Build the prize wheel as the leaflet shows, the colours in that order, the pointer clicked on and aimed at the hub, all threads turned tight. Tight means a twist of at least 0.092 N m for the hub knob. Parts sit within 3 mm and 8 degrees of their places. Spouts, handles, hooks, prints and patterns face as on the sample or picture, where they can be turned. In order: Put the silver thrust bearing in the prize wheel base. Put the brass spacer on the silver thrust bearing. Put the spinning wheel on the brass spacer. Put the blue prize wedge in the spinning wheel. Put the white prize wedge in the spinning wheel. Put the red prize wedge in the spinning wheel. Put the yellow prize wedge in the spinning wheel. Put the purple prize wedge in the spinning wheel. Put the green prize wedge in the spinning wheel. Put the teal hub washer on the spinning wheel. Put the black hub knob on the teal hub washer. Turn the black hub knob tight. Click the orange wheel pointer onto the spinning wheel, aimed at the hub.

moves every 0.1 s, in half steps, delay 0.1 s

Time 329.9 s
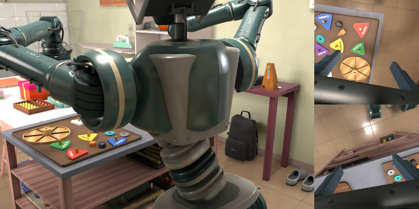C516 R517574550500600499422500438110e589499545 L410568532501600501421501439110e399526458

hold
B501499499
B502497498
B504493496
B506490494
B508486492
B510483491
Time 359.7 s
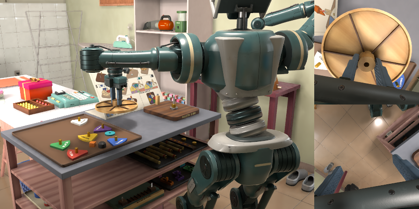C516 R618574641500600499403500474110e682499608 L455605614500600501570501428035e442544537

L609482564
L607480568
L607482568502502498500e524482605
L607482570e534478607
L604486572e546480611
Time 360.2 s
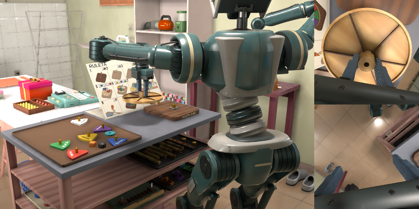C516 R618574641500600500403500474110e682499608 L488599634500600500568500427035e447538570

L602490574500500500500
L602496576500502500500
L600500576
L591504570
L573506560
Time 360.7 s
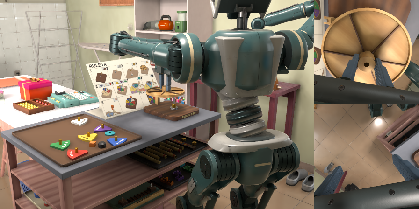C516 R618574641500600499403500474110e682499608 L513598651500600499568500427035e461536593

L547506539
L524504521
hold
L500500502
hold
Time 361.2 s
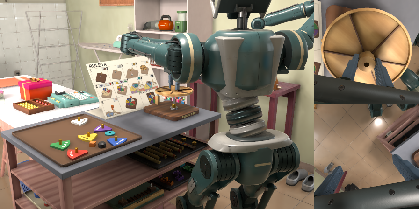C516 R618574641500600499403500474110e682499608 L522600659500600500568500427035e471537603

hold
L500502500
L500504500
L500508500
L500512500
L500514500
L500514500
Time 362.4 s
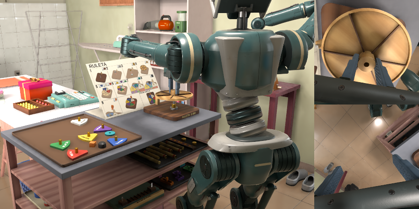C516 R618574640500600500403500474110e682499608 L522607659500600500568500427035e472542604

L500542502e506516506
L502528502e502512504
L502514502e500508502
Le502502502
hold
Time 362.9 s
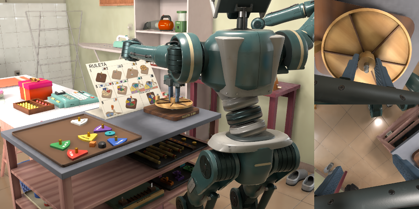C516 R618574641500600499403500474110e682499608 L522616658500600499567500426035e472545604

hold
L502500502500498500510
hold
hold
L498498500
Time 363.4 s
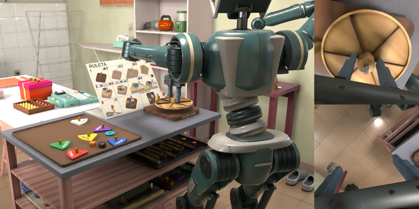C516 R618574641500600499403500474110e682499608 L522616659500600499568500427045e473545605

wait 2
L500494500
L500486500
L498474496
L494458492
L483458474500498500500
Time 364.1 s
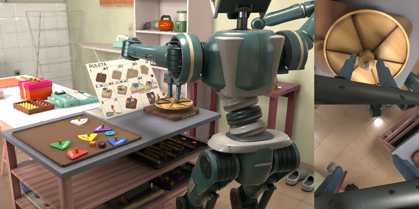C516 R618574641500600499403500474110e682499608 L522613659500600499568500427045e472543604

L467472447500496500500
L450488423500492500500
L438500405500490500500
L432506397498490500500e430498407
L432512393498490500500e434500395
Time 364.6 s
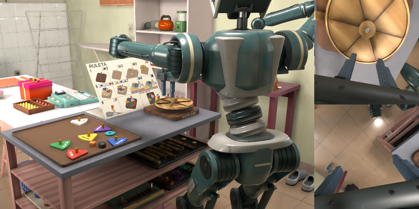C516 R618574641500600499403499474110e682499608 L511606643500600500572500430045e458540590

L432516395498488500500e442506389
L432518393498488500500
L432518395500490500500
L432520393500490500500
L432520393498490500500
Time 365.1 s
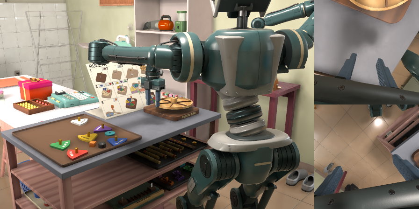C516 R618575641500600499403499474110e682498608 L491611612500600500579500438045e442543551

L432520393498490500500
L432520395498488500500e521522344
L430520395500488500500e541522343
L432520395500490500500e557518349
L432518395500490500500e571508365
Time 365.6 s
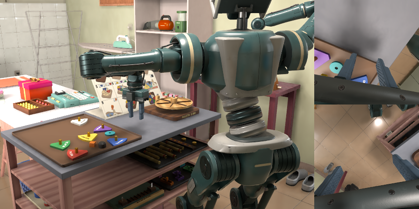C516 R618575641500600499403500474110e682499608 L474616586500600500584500446045e447547517

L434518401498490502500e575506382
L442516411498490502500
L457514433498492500500
L475512461
L488508484
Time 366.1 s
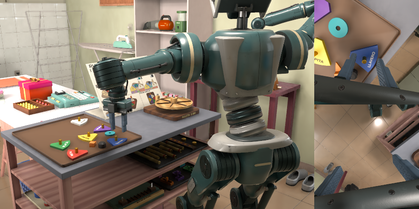C516 R618574640500600499403499474110e682499608 L458621562500600500588500453045e464548489

hold
hold
hold
L498510500500500500483
L498520500
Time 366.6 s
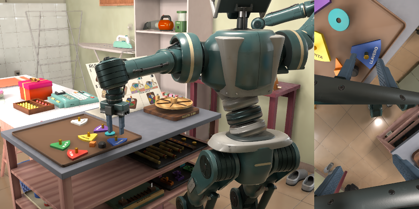C516 R618574641500600499403500474110e682499608 L456622559500600500589500454044e465548487

L498528500
L498528500
L498522498e498508502
L500514500e500510500
L500508500e500504498
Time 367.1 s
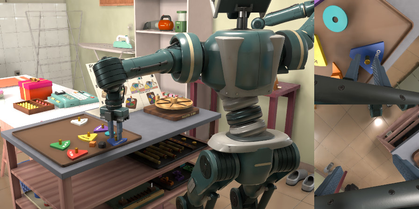C516 R618574641500600499403500474110e682499608 L456628559500600499589500454028e464548489

L500502500e498496502
hold
hold
L500500500502498502472
hold
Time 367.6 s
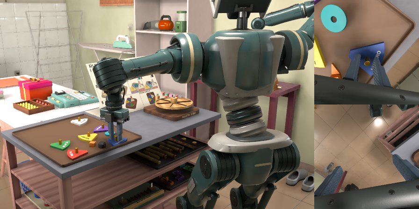C516 R618574641500600499403500474110e682499608 L456629559500600500589500454028e464548489

L500500500500500500500
hold
hold
hold
hold
L500492500
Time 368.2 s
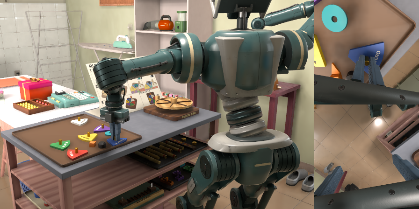C516 R618574641500600499403500474110e682499608 L456629559499600500589500454010e464548489

L502482502
L504468506500504500500
L508458514500512500500
L517460538500530500500e477502526
L529468563500550500500e455504553
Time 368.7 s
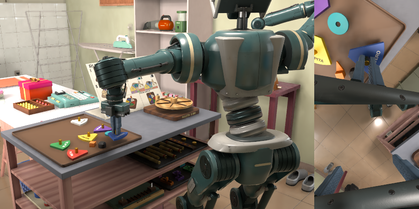C516 R618574641500600499403500474110e682499608 L457622562499600500586501448010e464547488

L538474583500566500500e438502581
L544478595500576498500e432498601
L546482597500578498500e438498615
L548484599500578500500
L548486599500578500500
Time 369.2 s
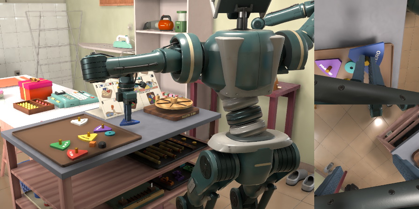C516 R618574641500600500403500474110e682499608 L468615585500600500537500407010e449547511

L546486599500578500500
L546486599500578498500
L546488599500578498500
L546488599502578500500
L546490597502578500500e516484614
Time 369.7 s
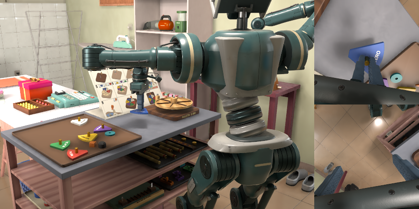C516 R618574641500600499403500474110e682499608 L483611615500600500458499409010e443544552

L548490599500580500500
L546490599500580500500
L546494597500580498500
L546496599500580498500
L546500599502578500500
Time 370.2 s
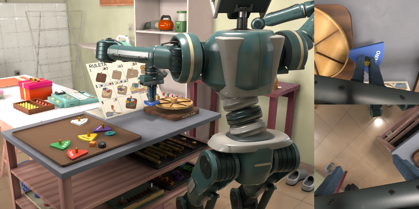C516 R618574641500600499403500474110e682499608 L496609641500600499408500462010e452542581

L546504597502578500500e558500585
L540506587502570500500
L534504573502558500500
L521506548500538500500
L509506524500520500500
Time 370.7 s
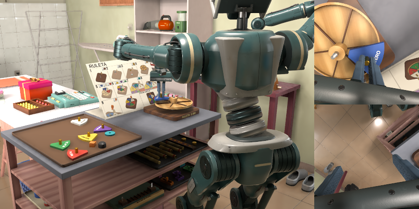C516 R618574641500600499403500474110e682499608 L506610662500600499402500518010e466543599

L504504508502508500500
hold
L498500500500500500500
hold
hold
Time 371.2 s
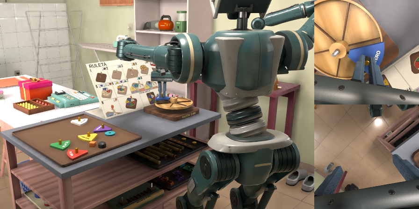C516 R618574641500600499403500474110e682499608 L506611663500600500402500522010e467543600

L502502500
L504506498
L504510498500500498500
L502510498
L500508500
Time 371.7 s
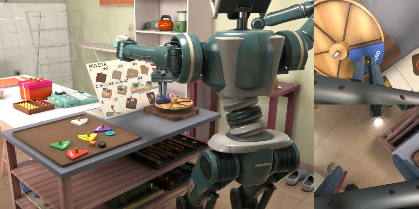C516 R618574641500600499403500474110e682499608 L507612663501600500402501522010e467544600

L500508500
L500508500
L500508500
L500508500
L500508500
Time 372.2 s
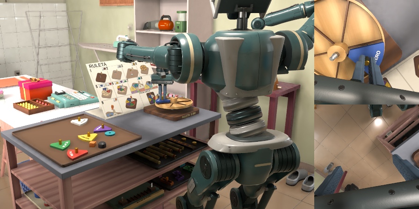C516 R618574641500600499403500474110e682499608 L507614663501600500402501522010e467545600

hold
hold
L500500498
L500496498
L500494500498500496500
L500494500498500496500
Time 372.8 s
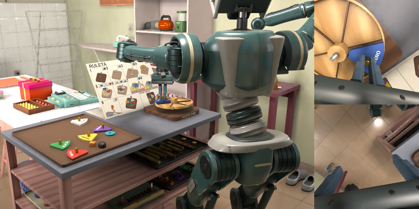C516 R618574641500600499403500474110e682499608 L507614663501600500402501522010e467545600

L500498500498500496500
L500504500
L500506500
L500508500
L500508500
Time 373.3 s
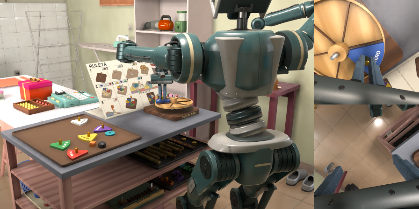C516 R618574641500600499403500474110e682499608 L507614663504600499402504522010e467546600

L500510500
hold
hold
L500500500500500500517
hold
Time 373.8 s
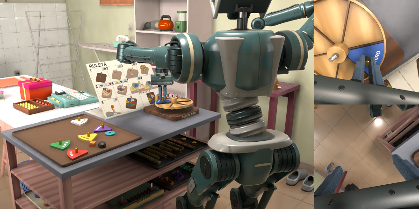C516 R618574641500600499403500474110e682499608 L507616663504600499402504522016e467547600

hold
hold
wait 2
L500498500
L500492500
L498482500
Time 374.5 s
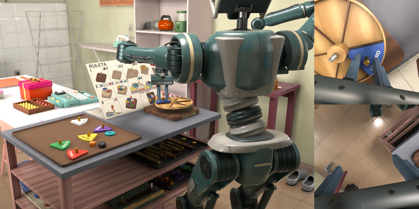C516 R618574641500600499403500474110e682499608 L507615663504600499402504522027e467546600

L492468498500498500500
L480460492500494500500
L454468479500484500500
L425484466500476502500
L399498454500468502500
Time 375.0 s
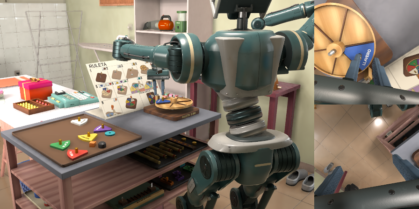C516 R618574641500600499403499474110e682499608 L498607659503600499401503511027e460543593

L387506446500464502500e444496421
L385512442500462500500e450496419
L383516440498462500500
L383518440498462502500
L383520440500462502500
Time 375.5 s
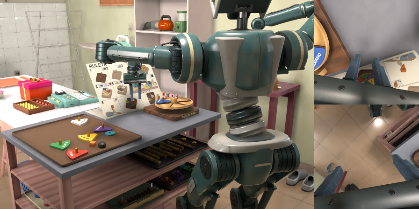C516 R618574641500600499403499474110e682499608 L470610645503600500402503480027e449542575

L381520441500462502500
L379520445500462502500
L379522449498462502500
L379522451498462502500
L377520455500462502500e494500478
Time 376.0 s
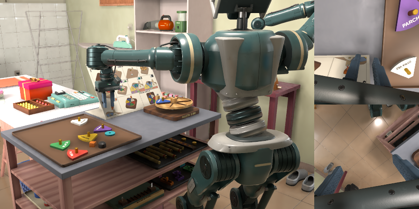C516 R618574641500600499403499474110e682499608 L437616630502600500415501447027e443545558

L379520459500462504500
L389516468500466504500
L406516476498472502500
L436512489500482502500
L468510497500492502500
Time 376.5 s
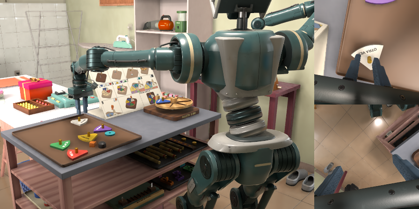C516 R618574641500600499403500474110e682499608 L407621621500600500436500423027e444548558

L488504500500496502500
hold
L502500500500500500500
hold
L500502500
L500510502500496500500
